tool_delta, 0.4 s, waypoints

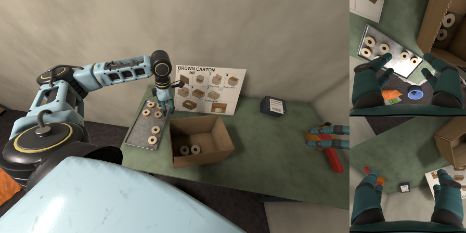R 437 302 110, 7 96 27, -88 -6 47, 112, tips 18 -66 131, 19 67 131, -19 66 131, -19 -66 131. L -45 443 372, 1 100 -1, 35 -1 -94, 62, tips 19 39 131, 19 -39 131, -19 -39 131, -19 39 131. Base. Head 29 54. Camera 679, 0 82 58, 100 0 0

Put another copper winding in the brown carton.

R500500500t500500500i500500500m500500500r500500500 L419357505501499480501t500500500i500500500m500500500r500501500 B500500500
